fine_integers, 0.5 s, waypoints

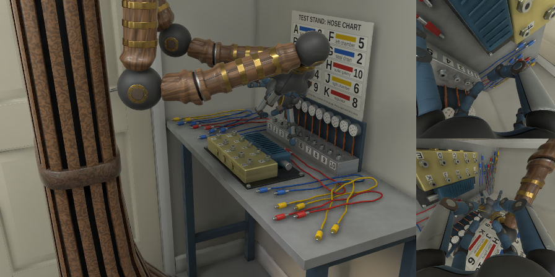R 466 -133 1138, 19 82 -54, 66 30 69, 52, tips 0 -36 179, 36 0 179, 0 36 179, -36 0 179. L 586 107 952, -9 52 -85, -99 -16 0, 18, tips 0 19 163, 146 0 158, 0 -19 163, -146 0 158. Camera -202 -1204 1485, 35 86 -38, 92 -39 -3
46636,-13260,113843,-10649,-23720,-13984,5204,0,-3601,17860,3558,2,17900,2,3563,17901,-3558,3,17900,58562,10729,95185,-20747,17589,5992,1789,0,1864,16298,14587,0,15766,-1,-1885,16327,-14580,2,15773

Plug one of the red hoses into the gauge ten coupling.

46619,-13255,113841,-10646,-23724,-13983,5277,0,-3622,17841,3594,2,17913,3,3594,17913,-3594,3,17913,58417,11266,92361,-20747,17590,5997,1776,0,1877,16315,14577,0,15775,-1,-1870,16330,-14573,2,15779
